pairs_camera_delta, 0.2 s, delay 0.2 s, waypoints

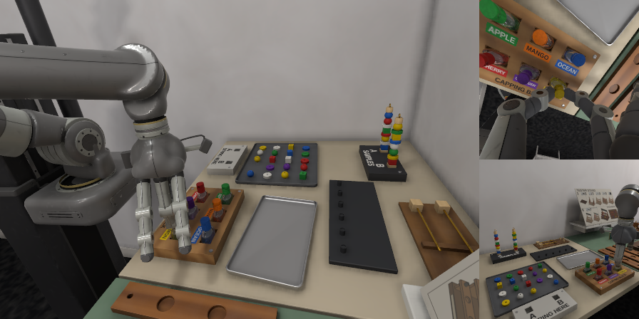R -136 116 535, 12 92 36, 15 34 -93, 12, tips 0 -19 175, 30 126 156, 0 17 177, -30 126 156. Base. Camera 391, -11 -90 -43

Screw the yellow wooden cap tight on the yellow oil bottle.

position x=+0 y=+1 z=+1 rotation rx=+0.7 ry=+5.7 rz=+2.8 grip=-12 thumb thumb_x=+0 thumb_y=+23 thumb_z=-11 index index_x=+0 index_y=-1 index_z=+0 middle middle_x=+0 middle_y=-35 middle_z=-18 ring ring_x=+0 ring_y=+1 ring_z=+0 | base forward=+0 left=+0 turn_left=+0.0
